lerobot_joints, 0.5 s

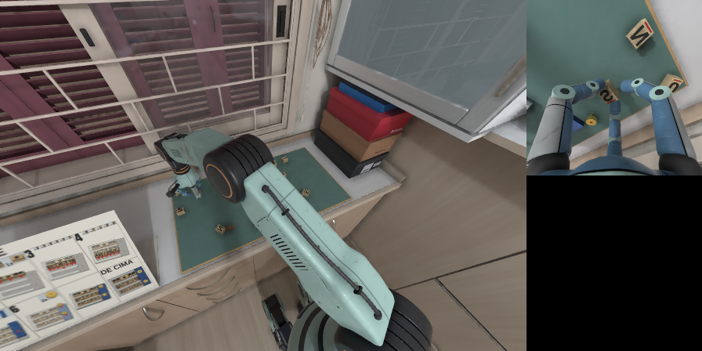R joints -25 49 59 -5 62 7, 567 275 71, 0 1 -100, 94 34 0, 29, tips 0 -23 147, 17 10 145, -20 14 146. Torso joints 188. Base. Camera 49 179 685, 60 -26 -75, -40 -92 0
{"j1.pos": -25.0, "j2.pos": 48.6, "j3.pos": 59.1, "j4.pos": -4.7, "j5.pos": 62.4, "j6.pos": 7.1, "grip.pos": 20, "thumb_x.pos": 0.0, "thumb_y.pos": -23.4, "thumb_z.pos": 146.5, "index_x.pos": 16.9, "index_y.pos": 10.0, "index_z.pos": 145.5, "middle_x.pos": -20.3, "middle_y.pos": 13.6, "middle_z.pos": 146.2, "t1.pos": 188.3, "forward.pos": 0.0, "left.pos": 0.0, "turn_left.pos": 0.0}

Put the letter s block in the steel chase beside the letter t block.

{"j1.pos": -17.9, "j2.pos": 32.4, "j3.pos": 86.3, "j4.pos": -2.8, "j5.pos": 49.6, "j6.pos": 57.2, "grip.pos": 10, "thumb_x.pos": 0.0, "thumb_y.pos": -20.2, "thumb_z.pos": 145.5, "index_x.pos": 17.0, "index_y.pos": 9.6, "index_z.pos": 145.5, "middle_x.pos": -17.4, "middle_y.pos": 9.2, "middle_z.pos": 144.5, "t1.pos": 188.3, "forward.pos": 0.0, "left.pos": 0.0, "turn_left.pos": 0.0}
